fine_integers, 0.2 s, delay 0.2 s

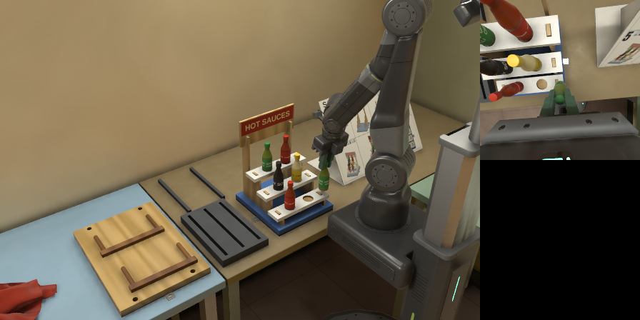R 296 22 994, 18 -1 -98, -1 -100 1, 17. Base. Camera -660 986 1844, 71 -47 -53, -56 -83 -3
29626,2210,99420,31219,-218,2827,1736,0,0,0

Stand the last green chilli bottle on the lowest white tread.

30415,8271,98444,31027,-2636,2777,36,4,15,1
